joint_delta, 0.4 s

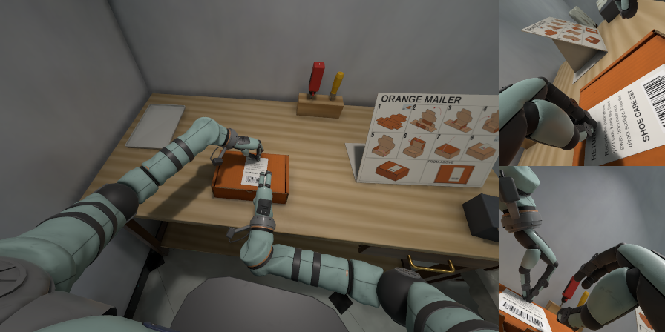R joints 38 10 -82 87 -35 -102 142, 442 64 120, 87 16 -46, 48 -11 87, 36, tips 12 15 105, 18 64 106, 3 64 105. L joints 41 30 -30 72 99 -62 -37, 556 103 84, 11 -26 -96, -38 88 -28, 0, tips 12 -39 102, 17 -42 105, 4 -39 103. Torso joints 272. Base. Head 13 48. Camera 115 19 641, 58 15 -80, 22 -98 -2

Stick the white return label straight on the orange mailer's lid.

R536601477615535567441501t500499500i501499500m500500500 L473533491593476502570500t503487494i499513494m501504499 B500500500 E499500
